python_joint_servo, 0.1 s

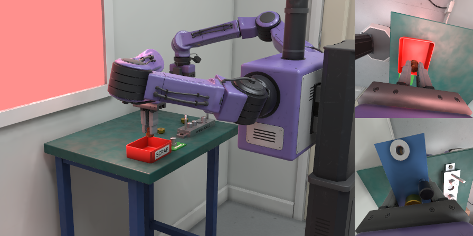R joints 123 28 45 74 -27 -89 -37, 604 -225 100, 0 0 -100, -100 -5 0, 61. L joints 112 54 74 118 -46 -103 7, 437 179 88, 0 0 -100, 100 4 0, 19. Torso joints 637. Base. Camera -454 1236 538, 57 -77 -29, -80 -60 1
right.servo_j([2.151, 0.490, 0.789, 1.292, -0.471, -1.560, -0.647])
right.gripper.move(0.061)
left.servo_j([1.954, 0.936, 1.291, 2.065, -0.796, -1.798, 0.124])
left.gripper.move(0.019)
torso.move(0.637)
base.move(0.000, 0.000, 0.000)

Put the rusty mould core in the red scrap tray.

right.servo_j([2.174, 0.494, 0.789, 1.307, -0.464, -1.574, -0.633])
right.gripper.move(0.050)
left.servo_j([1.959, 0.956, 1.285, 2.082, -0.799, -1.802, 0.123])
left.gripper.move(0.000)
torso.move(0.638)
